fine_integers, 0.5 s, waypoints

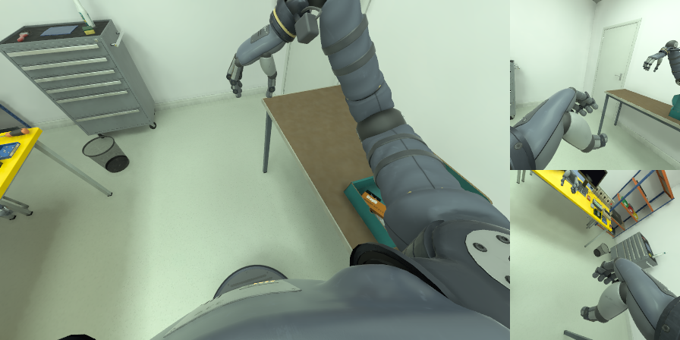R 520 -121 1194, 13 -5 -99, 34 94 0, 62, tips 15 8 125, 21 85 126, 4 85 126, -12 86 122, -27 87 109. L 383 512 1043, 1 -86 -52, -88 24 -41, 51, tips 15 -14 124, 21 -80 125, 4 -80 125, -13 -81 122, -27 -83 109. Base. Head -15 54. Camera 121 -18 1426, 57 -15 -81, -26 -97 0
51953,-12066,119423,5224,29615,-345,6167,1521,818,12470,2073,8464,12556,388,8506,12564,-1235,8555,12184,-2709,8710,10947,38338,51225,104317,12249,-20279,11524,5146,1456,-1383,12417,2089,-8022,12520,395,-8037,12503,-1257,-8063,12155,-2743,-8297,10914,0,0,0,-2606,9427

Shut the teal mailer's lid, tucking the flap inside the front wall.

51990,-12157,119396,5229,29617,-335,6160,1541,845,12471,2070,8482,12556,390,8524,12566,-1233,8573,12185,-2710,8726,10943,38356,51112,104327,12251,-20288,11519,5145,1467,-1363,12417,2086,-8053,12507,398,-7994,12532,-1252,-8070,12157,-2749,-8244,10911,1106,-127,-2342,-2598,9425
